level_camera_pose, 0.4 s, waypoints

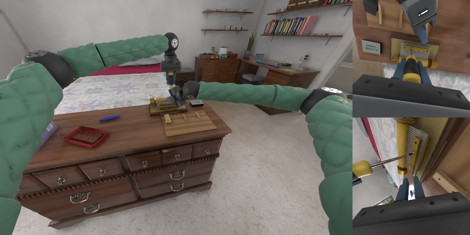R -52 348 658, -61 58 54, 43 82 -38, 14. L -33 250 721, -1 100 0, -99 -1 -17, 29. Base. Head -6 35. Camera 462, 0 58 81, 100 0 0
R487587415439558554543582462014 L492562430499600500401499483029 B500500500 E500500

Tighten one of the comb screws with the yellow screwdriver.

L491563430500600500405500531000
